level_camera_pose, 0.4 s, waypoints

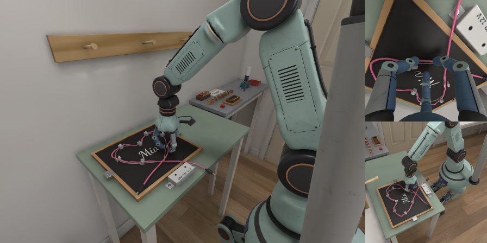R -44 440 563, 1 100 0, -54 0 -84, 34, tips 0 -25 146, 21 13 146, -21 13 146. Base. Camera 1271, 2 50 87, 100 -3 0
R489610391501600500446500416034t500500500i500500500m500500500 B500500500

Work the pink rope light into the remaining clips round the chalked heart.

R489611391501600499446500416033
